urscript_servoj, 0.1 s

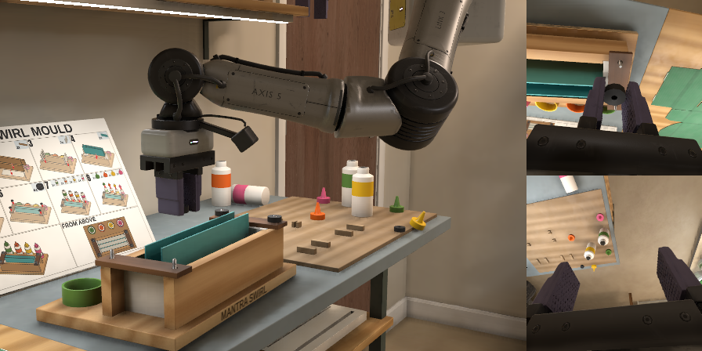R joints 32 131 -38 130 118 -70 40, 250 -500 516, 0 0 -100, -49 -87 0, 94. L joints 15 45 2 84 44 -101 143, 458 551 195, 0 0 -100, 52 85 0, 23. Torso joints 740. Base. Camera 307 1485 388, 4 -99 -16, -100 -4 0
servoj([0.5517, 2.2885, -0.6652, 2.2659, 2.0575, -1.2183, 0.6957]) # right
rq_move(0) # right
servoj([0.2532, 0.7788, 0.0270, 1.4588, 0.7609, -1.7604, 2.4940]) # left
rq_move(191) # left
set_torso([0.740])
set_base([0.000, 0.000, 0.0000])

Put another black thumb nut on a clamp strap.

servoj([0.2684, 0.7530, -0.0031, 1.3594, 0.7211, -1.6810, 2.4500]) # left
rq_move(218) # left
